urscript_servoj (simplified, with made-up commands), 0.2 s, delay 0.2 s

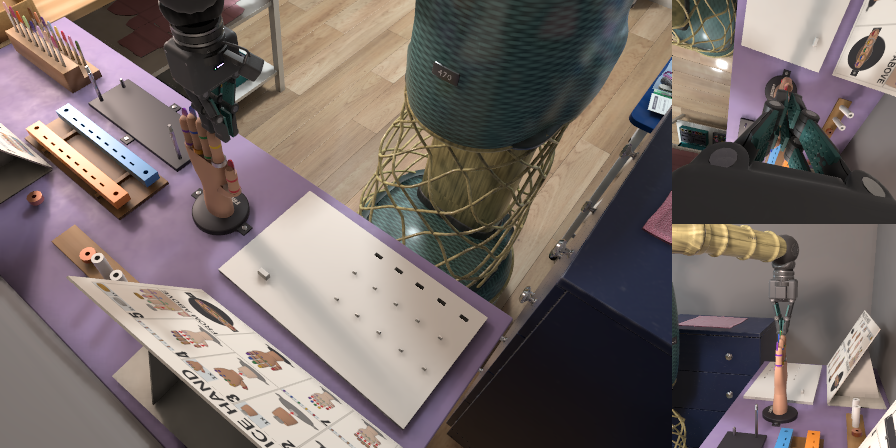R joints 126 42 71 112 -64 -86 -28, 646 -121 1083, 0 0 -100, 100 4 0, 4. Torso joints 552. Camera 952 375 1628, -44 -37 -82, -67 74 2
servoj([2.1927, 0.7263, 1.2417, 1.9479, -1.1102, -1.5067, -0.4862])
rq_move(247)
set_torso([0.552])

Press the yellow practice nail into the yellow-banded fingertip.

servoj([2.1877, 0.7280, 1.2352, 1.9523, -1.1180, -1.4970, -0.4864])
rq_move(255)
